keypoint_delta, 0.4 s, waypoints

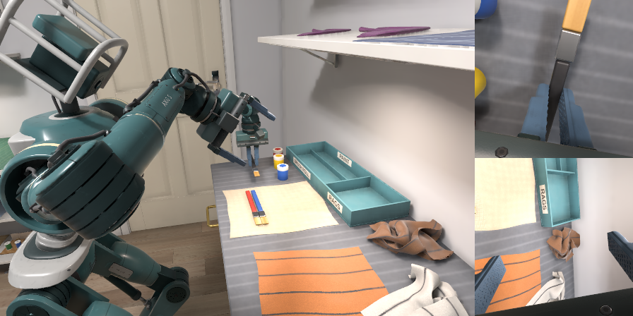R 22 227 644, 71 64 30, 60 -77 24, 110. L 26 455 1032, 1 100 0, -100 1 -9, 13. Base. Camera 498, -3 39 92, 100 7 0

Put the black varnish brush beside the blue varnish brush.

R500500500 L497478416504499498495499498 B500500500
